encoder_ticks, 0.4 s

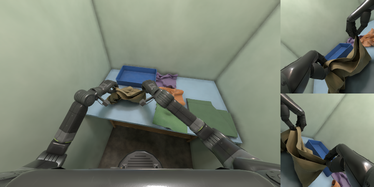R joints 29 25 -46 114 4 -57 38, 502 -26 187, 45 20 -87, 80 34 49, 0, tips 11 50 120, 21 52 124, 4 58 127, -12 50 122, -28 51 109. L joints 12 29 -13 116 36 -51 -2, 503 171 184, 44 -22 -87, -78 40 -49, 0, tips 16 -46 121, 19 -61 126, 3 -58 124, -13 -54 122, -28 -56 109. Torso joints 378. Base. Head 0 50. Camera 69 1 666, 64 0 -77, 0 -100 0
2380,2327,1519,3348,2088,1400,2475,0,11,50,120,21,52,124,4,58,127,-12,50,122,-28,51,109,2181,2377,1903,3364,2463,1471,2025,0,16,-46,121,19,-61,126,3,-58,124,-13,-54,122,-28,-56,109,378,0,0,2048,2049,2617

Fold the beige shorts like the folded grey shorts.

2386,2309,1534,3394,2017,1385,2506,0,19,71,109,19,37,117,5,46,120,-12,50,122,-28,51,109,2224,2391,1919,3352,2528,1516,2000,0,19,-69,109,20,-41,118,4,-51,121,-13,-54,122,-28,-56,109,379,0,0,2048,2051,2617
